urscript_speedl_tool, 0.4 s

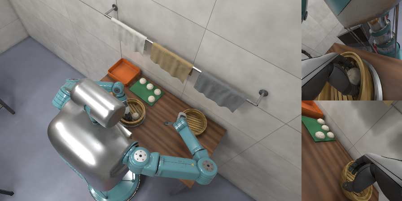R 254 1240 552, 0 100 0, 39 0 92, 36, tips 15 21 125, 21 72 125, 4 72 125. L -102 1332 646, 0 100 0, -56 0 83, 58, tips 15 -10 124, 21 -83 125, 4 -84 125. Base. Camera 1372, 5 87 50, 100 -6 0

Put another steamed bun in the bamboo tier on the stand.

speedl(in_tool([0.000, 0.000, 0.000, 0.00, 0.00, 0.00]), a=5) # right
rq_move(160) # right
set_thumb([0.000, 0.000, 0.000]) # right
set_index([0.000, 0.000, 0.000]) # right
set_middle([0.000, 0.000, 0.000]) # right
speedl(in_tool([-0.002, -0.001, -0.088, -0.02, -0.01, -0.02]), a=5) # left
rq_move(98) # left
set_thumb([0.000, 0.000, 0.000]) # left
set_index([0.000, 0.000, 0.000]) # left
set_middle([0.000, 0.000, 0.000]) # left
set_base([0.000, 0.000, 0.000])
